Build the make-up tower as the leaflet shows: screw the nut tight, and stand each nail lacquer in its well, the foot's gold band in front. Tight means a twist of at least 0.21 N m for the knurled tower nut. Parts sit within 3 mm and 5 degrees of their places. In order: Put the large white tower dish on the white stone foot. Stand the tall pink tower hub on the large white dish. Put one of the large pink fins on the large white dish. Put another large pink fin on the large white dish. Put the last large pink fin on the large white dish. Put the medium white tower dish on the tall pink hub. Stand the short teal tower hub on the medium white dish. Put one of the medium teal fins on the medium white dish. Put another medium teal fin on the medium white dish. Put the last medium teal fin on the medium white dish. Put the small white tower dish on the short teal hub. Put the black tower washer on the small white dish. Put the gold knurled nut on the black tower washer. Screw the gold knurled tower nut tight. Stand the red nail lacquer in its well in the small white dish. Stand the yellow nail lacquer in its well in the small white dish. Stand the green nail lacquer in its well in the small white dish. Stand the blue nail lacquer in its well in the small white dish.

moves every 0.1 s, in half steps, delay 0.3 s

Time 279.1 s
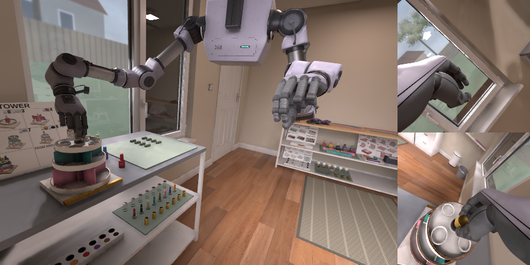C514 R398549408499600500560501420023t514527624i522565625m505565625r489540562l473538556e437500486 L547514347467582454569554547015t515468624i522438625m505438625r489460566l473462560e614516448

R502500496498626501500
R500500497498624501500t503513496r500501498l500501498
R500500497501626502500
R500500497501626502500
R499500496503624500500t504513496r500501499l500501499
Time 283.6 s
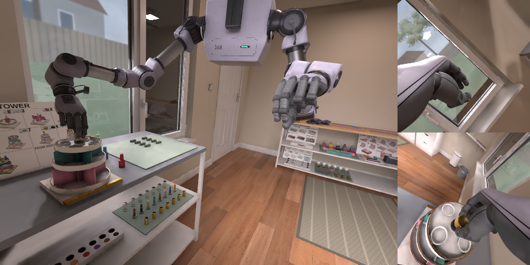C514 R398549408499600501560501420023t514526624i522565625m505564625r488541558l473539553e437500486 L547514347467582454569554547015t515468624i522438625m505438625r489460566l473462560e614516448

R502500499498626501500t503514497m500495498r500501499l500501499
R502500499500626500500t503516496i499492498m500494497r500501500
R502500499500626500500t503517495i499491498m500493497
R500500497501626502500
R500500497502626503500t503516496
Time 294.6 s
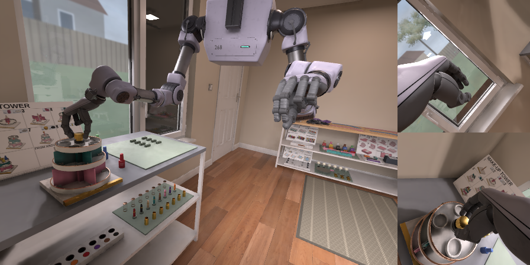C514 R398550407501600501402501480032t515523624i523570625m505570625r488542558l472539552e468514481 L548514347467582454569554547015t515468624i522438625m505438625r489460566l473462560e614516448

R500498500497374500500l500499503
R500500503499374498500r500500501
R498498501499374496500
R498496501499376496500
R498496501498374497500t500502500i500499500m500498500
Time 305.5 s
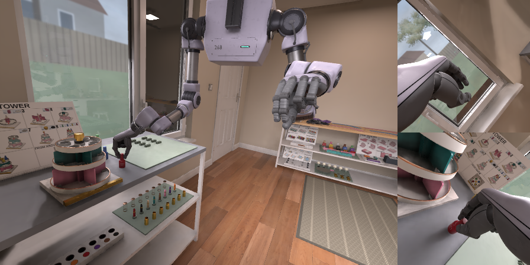C514 R419583448493600501400493505008t515534624i521556626m505558625r489540565l473538559e491519513 L547514347467582453569554547015t515468624i522438625m505438625r489460566l473462560e614516448

R500482500l500500498
R500466500r500500497l500500498
R500458500
R500460500r500501497l500501498
R500474500
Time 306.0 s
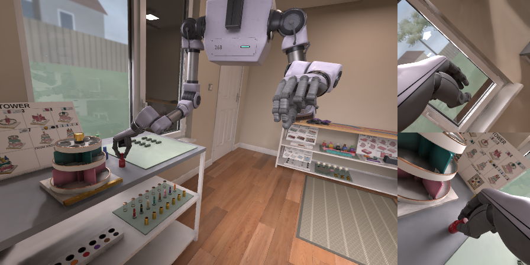C514 R419581448493600500400493505007t514535624i521556626m505558625r489540561l473538555e492519513 L547514347467582453569554547015t515468624i522438625m505438625r489460566l473462560e614516448

hold
Rt504522491r500501498l500501498
hold
R499496498
R500478500
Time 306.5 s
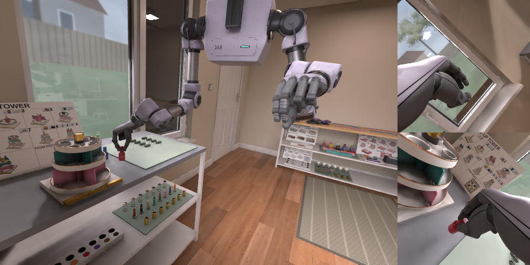C514 R419574448493600500400493505007t514535624i521556626m505558625r488541557l473539553e492519514 L547514347467582453569554547015t515468624i522438625m505438625r489460566l473462560e614516448

R500454500
R500426500
R499406498
R497398492500498500500t504524491i499487495m500489495r500501500l500501500
R493400483500496500500t504526489i499485494m500488494
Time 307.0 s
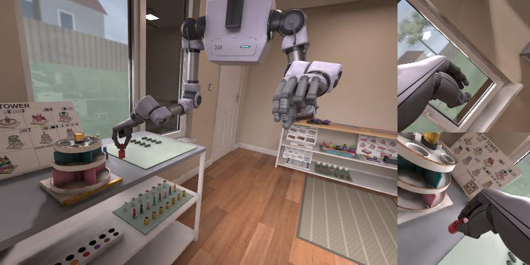C514 R419568448493600500400493504006t515535624i521556626m505558625r488542556l472539551e493519515 L547514347467582453569554547015t515468624i522438625m505438625r489460566l473462560e614516448

R486406463502490499500t505529487i499483493m500487493
R478414442502484499500t505530486m500486493
R471434422500478497500t505527488i499485494m500488494
R467448410499474498500t504522492i499487495m500490495
R466462406499472498500t504521492
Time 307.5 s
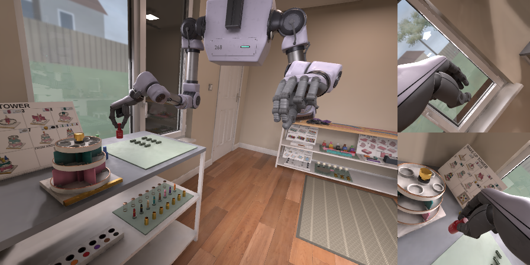C514 R417543443493600500400493500006t515536624i521556626m505558625r488543556l472540551e488520506 L548514347467582453569554547015t515468624i522438625m505438625r489460566l473462560e614516448

R468466405500472500500t504525490i499485494m500489494
R465466401499472498500t504528488i499484494m500488494
R465468401499472498500t505530486i499483493m500486493
R466470406499472498500
R466478406499472498500t505530486
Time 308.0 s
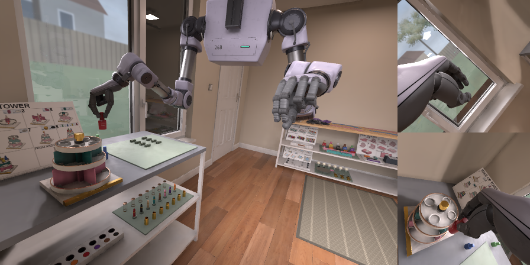C514 R409531419495600499403495476006t515535624i521556626m505558625r488543556l472540551e476517485 L548514347467582453569554547015t515468624i522438625m505438625r489460566l473462560e614516448

R474514427499480498500
R484554455500486500500
R496570481
R499556496
R500532500
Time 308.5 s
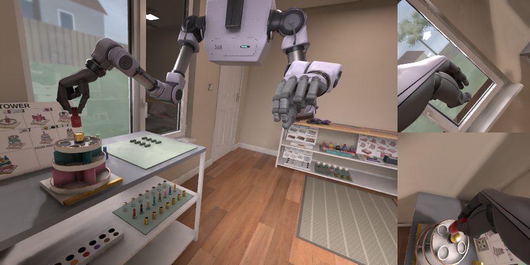C514 R401529397497600498410497456006t515536624i521556626m505558625r488543556l472540551e468510471 L547514347467582453569555547015t515468624i522438625m505438625r489460566l473462560e614516448

Rt504523491i499486495m500490495l500500499
Rt504521492i499487495
hold
R501502502497500500500
R501506504493500500500
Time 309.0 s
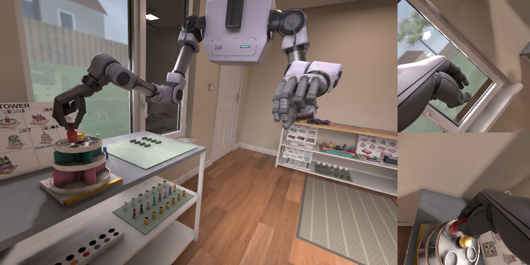C514 R400538395497600498411496454006t515536624i521556626m505558625r488543556l472540551e469511472 L547514347467582453569554547015t515468624i522438625m505438625r489460566l473462560e614516448

R500510507491500501500
R501512504494500502500
R501512502496500501500
R500512500
R500514500
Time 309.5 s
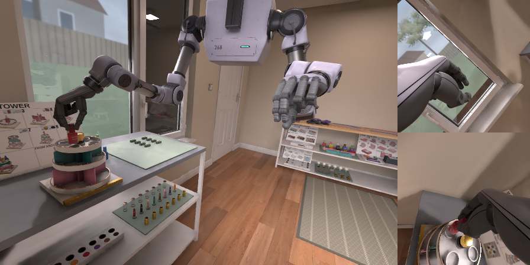C514 R401540396496600494411494454006t515535624i521556626m505558625r488543556l472540550e470513476 L547514347467582454569554547015t515468624i522438625m505438625r489460566l473462560e614516448

R500516500
R502518499
R500514500
hold
hold
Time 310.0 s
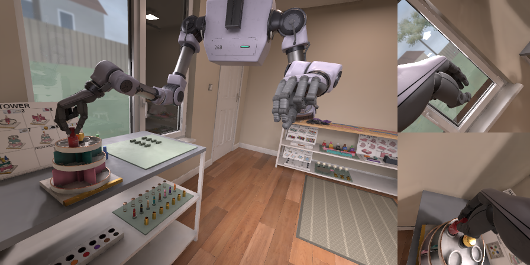C514 R401543396496600492411493454006t515535624i521556626m505558625r488543556l472540550e470513477 L547514347467582453569554547015t515468624i522438625m505438625r489460566l473462560e614516448

hold
Rt501511497i499493498m500495498
Rt500499500i500499500m500499500
Ri500501500m500501500
hold
Rt500501500i500501500m500501500
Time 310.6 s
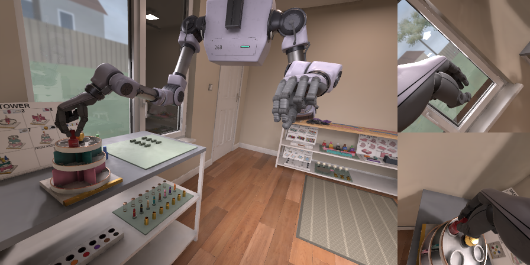C514 R401545396496600492411493454007t515534625i521556626m505558625r488543556l472540550e470513477 L547514347467582453569554547015t515468624i522438625m505438625r489460566l473462560e614516448

Rt500500499i500501500m500501500
Rt500496499i501505499m500505499
Rt500492500i501511499m500510500r500498505l500499504
Rt500491500i501511499m500510500r500497506l500499505
Rt500496501i501506500m500505501r500498507l500499505
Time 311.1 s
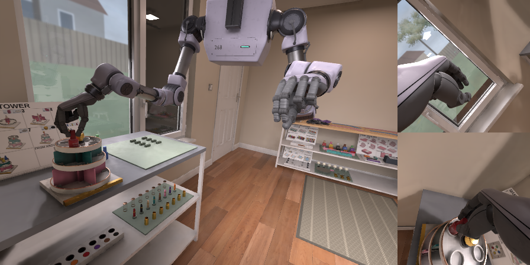C514 R401545396496600492411493454013t515532624i521559626m505561625r488543556l472540550e470513477 L547514347467582453569554547015t515468624i522438625m505438625r489460566l473462560e614516448

Rt500499500m500500501r500499505l500499504
Rt500501500m500499500r500500504l500499504
Rl500499503
hold
hold
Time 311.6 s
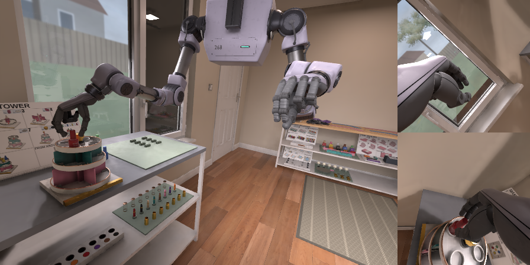C514 R401545396496600492411493454029t515525624i522569625m505569626r489540565l473538557e470513477 L547514347467582453569554547015t515468624i522438625m505438625r489460566l473462560e614516448

R500476500
R498454504
R487450527
R474472556503500500500
R466508582
R463534591
